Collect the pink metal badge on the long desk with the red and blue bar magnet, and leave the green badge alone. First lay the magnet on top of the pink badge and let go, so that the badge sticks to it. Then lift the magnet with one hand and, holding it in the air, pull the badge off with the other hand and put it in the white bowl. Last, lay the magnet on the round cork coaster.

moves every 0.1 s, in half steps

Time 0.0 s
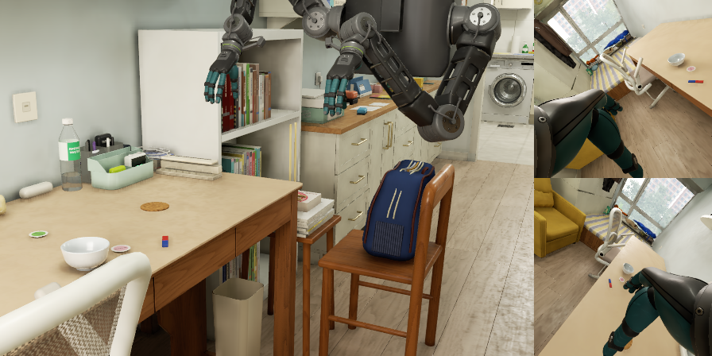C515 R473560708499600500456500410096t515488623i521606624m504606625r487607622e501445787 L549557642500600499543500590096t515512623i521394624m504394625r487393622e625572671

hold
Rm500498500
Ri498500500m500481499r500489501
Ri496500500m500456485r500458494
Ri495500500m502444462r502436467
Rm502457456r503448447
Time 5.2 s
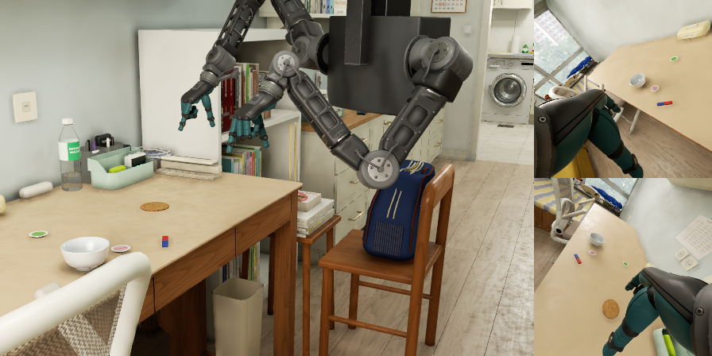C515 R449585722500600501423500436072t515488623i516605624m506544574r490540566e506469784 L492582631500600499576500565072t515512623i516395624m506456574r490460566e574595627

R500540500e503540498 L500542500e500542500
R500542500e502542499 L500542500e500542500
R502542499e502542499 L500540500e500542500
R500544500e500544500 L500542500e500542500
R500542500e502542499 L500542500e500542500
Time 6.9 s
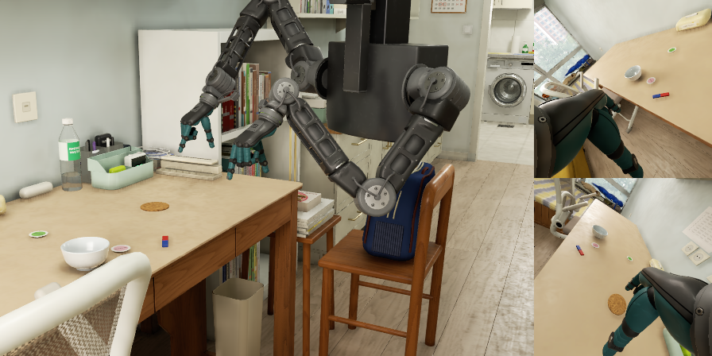C515 R448601722498600500423499436072t515488623i516605624m506544574r490540566e507486783 L492598631500600499576500565072t515512623i516395624m506456574r490460566e573613627

R482504495498502504500
R478504493497502507500
R473504489497502507500
R471506488496502508500
R467506486497502509500e476550536
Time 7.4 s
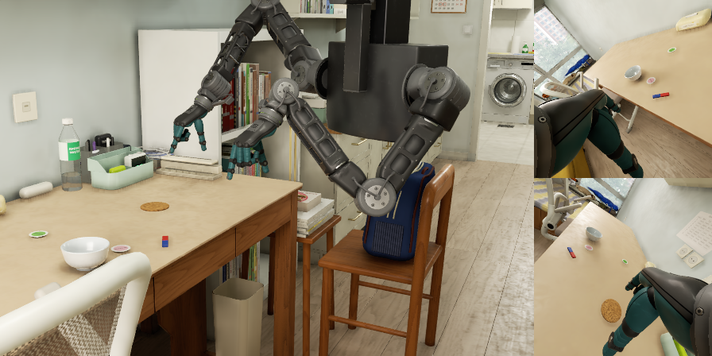C515 R441602719493600497422493437072t515488623i516605624m506544574r490540566e502493788 L492598631500600499576500565072t515512623i516395624m506456574r490460566e573613627

R464508483495504511500
R463508481495504511500
R459508479495506511500e471564529 L500500500
R456508477495508511500e470572530
R454510475493508512500e467580527
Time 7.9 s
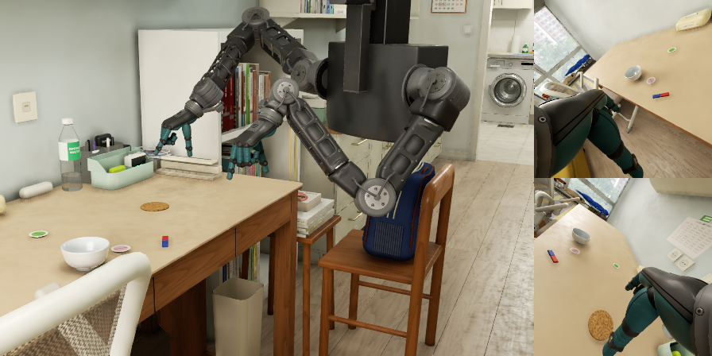C515 R430604713483598494420483442072t515488623i516605624m506544574r490540566e495509797 L492598631500600499576500565072t515512623i516395624m506456574r490460566e573613627

R455510472493508512500e467584522
R455512470495510511500e465590516
R457514469495512511500e466598511
R459514465494514509500e467600501
R463516462494514506500e468598495
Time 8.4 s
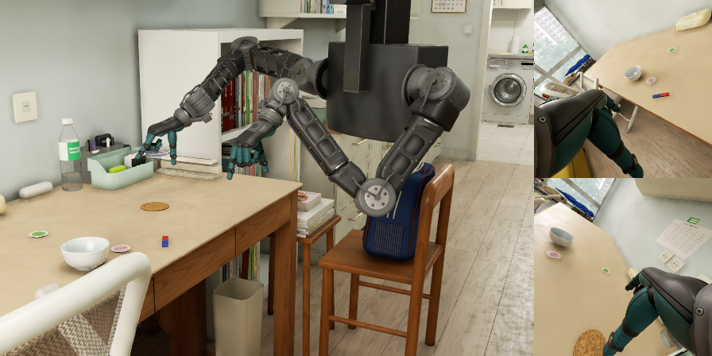C515 R418608705474596490417473452072t515488623i516605624m506544574r490540566e486533800 L492598631500600499576500565072t515512623i516395624m506456574r490460566e573613627

R464516461494514506500e468600485
R467516457496514505500
R471522454497516502500
R478520450496516501500
R484520448496516498500
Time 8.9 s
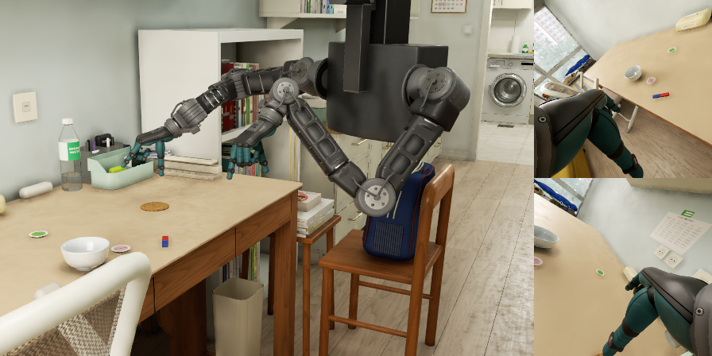C515 R411613693471595490411470465072t515488623i516605624m506544574r490540566e478560793 L492598631500600499576500565072t515512623i516395624m506456574r490460566e573613627

R490518446498514497500
R496520445499514496500e485586438
R501520441500514493500e489584433
R507518440499512491500e492576428
R515516439501510490500e494568427
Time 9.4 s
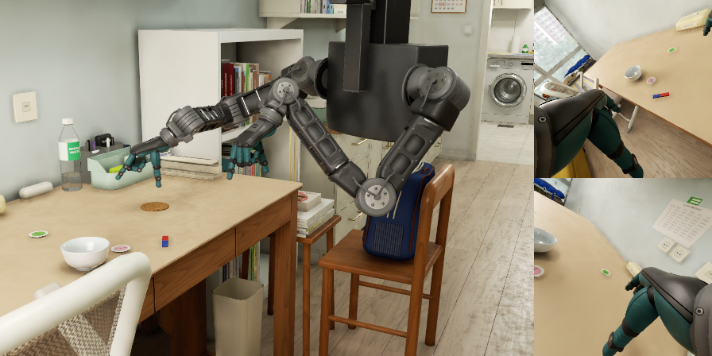C515 R411618678477597493406476476072t515488623i516605624m506544574r490540566e474582776 L492598631500600499576500565072t515512623i516395624m506456574r490460566e573613627

R519514439501510490500e497560425
R522514439502508489500e501554422
R527510441502508489500e505548425
R530508444502506489500e506542426
R531506445502504489500e506534431
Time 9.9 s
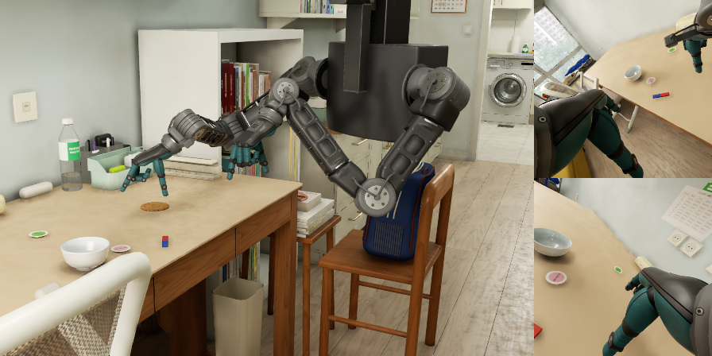C515 R419621663486599496402486483072t515488623i516605624m506544574r490540566e475596756 L492598631500600499576500565072t515512623i516395624m506456574r490460566e573613627

R533504449504504488500e509528434
R534502453504504488500e511524437
R533500456502502489500e511518444
R529500461502500492500e511514452
R526500468503500493500e510512457
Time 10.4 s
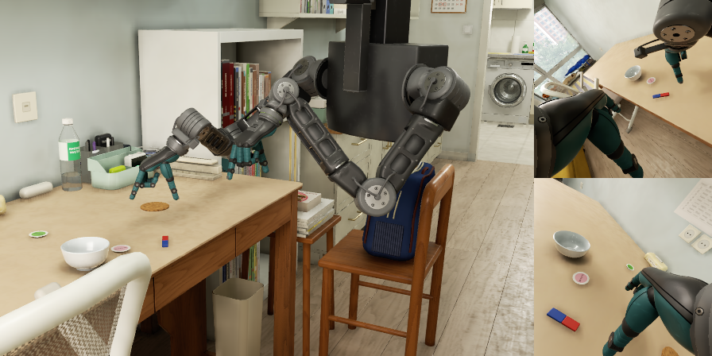C515 R427621651496600499401496485072t515488623i516605624m506544574r490540566e478601740 L492598631500600499576500565072t515512623i516395624m506456574r490460566e573613627

R524498474503500493500e507510464
R519498478501500494500e507506471
R513498484502500496500e505504479
R510500491
R505500497
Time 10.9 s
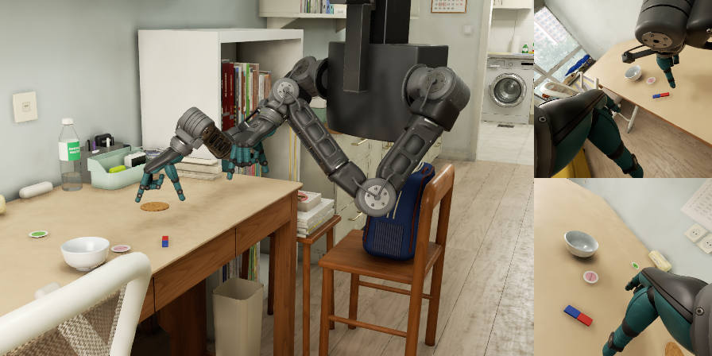C515 R432621647500600500401500485072t515488623i516605624m506544574r490540566e479603733 L492598631500600499576500565072t515512623i516395624m506456574r490460566e573613627

hold
hold
hold
R503514493499500498500t500511501i499489501 Lt500489501i500511501
R507528488
R510536486t500513501i500487501 Lt500487501i500513501
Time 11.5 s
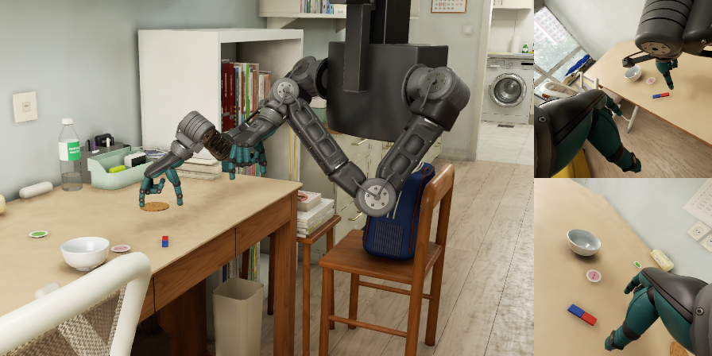C515 R432625645500600500401500485057t515498624i515595625m506544574r490540566e480604733 L492598631500600499576500565056t515502624i516405625m506456574r490460566e573613627

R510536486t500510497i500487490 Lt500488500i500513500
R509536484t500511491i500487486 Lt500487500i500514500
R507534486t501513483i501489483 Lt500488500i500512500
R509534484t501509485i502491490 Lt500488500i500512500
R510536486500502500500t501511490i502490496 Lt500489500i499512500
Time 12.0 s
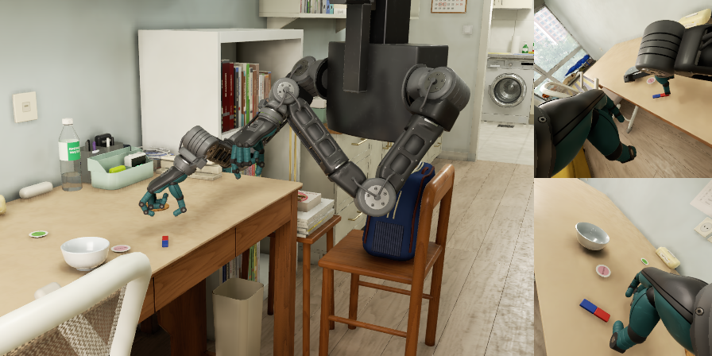C515 R435634641500600500401500485030t517515608i516576608m506544574r490540566e483606731 L492598631500600499576500565029t515485624i516424625m506456574r490460566e573613627

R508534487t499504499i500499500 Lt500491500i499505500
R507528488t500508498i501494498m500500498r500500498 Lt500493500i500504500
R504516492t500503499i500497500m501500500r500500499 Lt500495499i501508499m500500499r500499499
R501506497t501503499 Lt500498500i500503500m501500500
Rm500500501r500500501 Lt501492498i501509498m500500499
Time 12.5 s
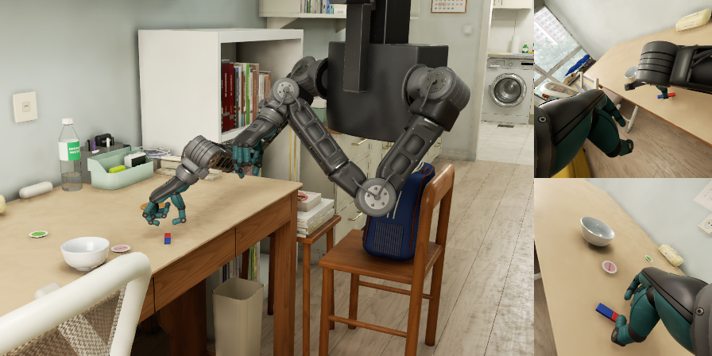C515 R436639639500600500401500486019t517523606i517569608m507544574r490540565e485608729 L492598631500600499576500565016t515476624i516433625m507456574r490459566e573613627

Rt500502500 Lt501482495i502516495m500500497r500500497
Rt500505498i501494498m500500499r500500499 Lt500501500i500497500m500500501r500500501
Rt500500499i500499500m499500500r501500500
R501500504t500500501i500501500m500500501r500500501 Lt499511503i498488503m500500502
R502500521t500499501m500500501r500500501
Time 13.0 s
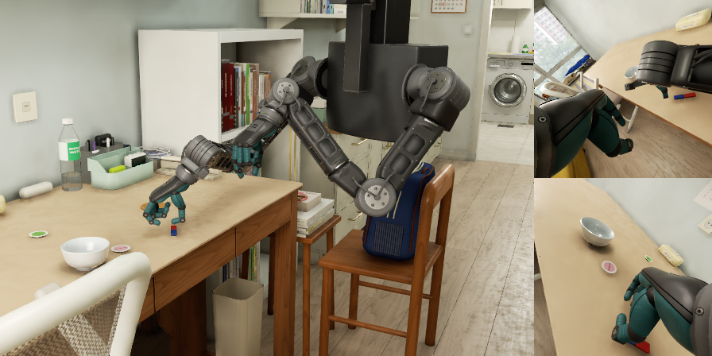C515 R436639640500600500401500485017t517524606i517568607m506544574r490540566e485608729 L492598631500600499576500565016t515475624i515431625m507457574r490459566e573613627

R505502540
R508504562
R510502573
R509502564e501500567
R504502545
